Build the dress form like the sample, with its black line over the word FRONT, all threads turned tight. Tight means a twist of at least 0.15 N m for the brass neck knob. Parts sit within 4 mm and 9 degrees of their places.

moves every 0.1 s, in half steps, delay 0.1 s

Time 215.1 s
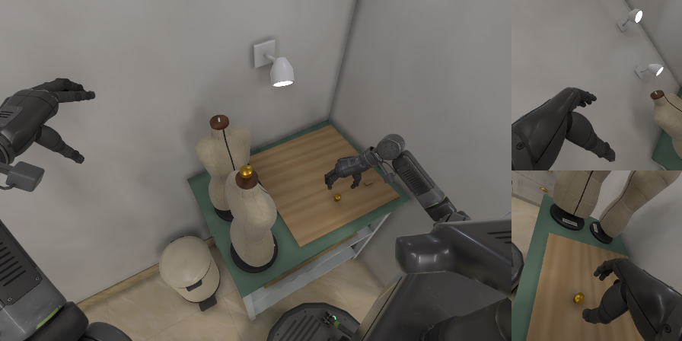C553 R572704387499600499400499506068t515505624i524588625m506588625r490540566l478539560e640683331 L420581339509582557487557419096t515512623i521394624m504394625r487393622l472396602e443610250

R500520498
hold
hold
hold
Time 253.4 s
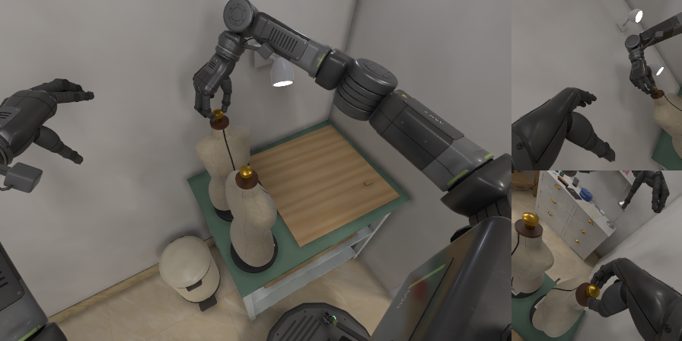C553 R472613386496600499421497439023t515527624i524565625m506565625r490540565l478539559e555584366 L420581339509582557488558419096t515512623i521394624m504394625r487393622l472396602e443602241

R506498498500564502500t502512497i499493499m500495499r500500497
R504496498500576502500t503516496i498490498m500493498r500500497l501501498
R504498498500586500500m500492497l501501498
R504498496500590500500i498489497m500491497r500500497l500501498
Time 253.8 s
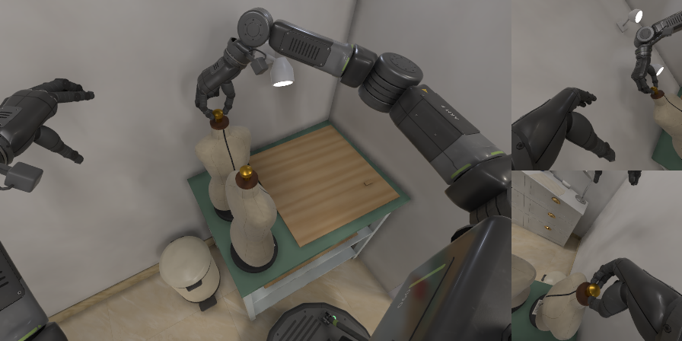C553 R473613386496600501402496482021t515529623i524566626m506564625r490540562l479540556e571585373 L420581339509582557488557419096t515512623i521394624m504394625r487393622l472396602e443602241

R504498496500592500500t502513497i499490498m500493498l500500498
R504498498500594500500t502510498i499492498m500494498r500501497l500500498e488480493
R504498498500602500500t502507498i499493498m500495498l500500498
R502498496500608500500t501504499i499494499m500497499l500501498
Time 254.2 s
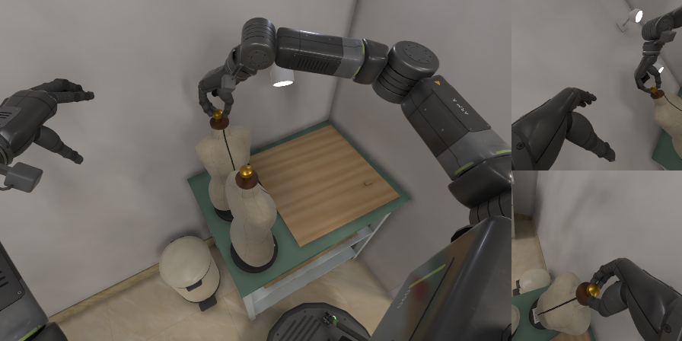C553 R473613386497600503411496544020t515530624i524566626m506564625r490540559l479540553e574580374 L420581339509582557488557419096t515512623i521394624m504394625r487393622l472396602e443602241

R502498498500612500500t500503499i499495499r499501499l500501499
R502498498500614500500t500502500i499496499m500498500r499501500l500500501e407470450
R502498498500616498500r500501502
R502498498502610498500m500499500l500499502
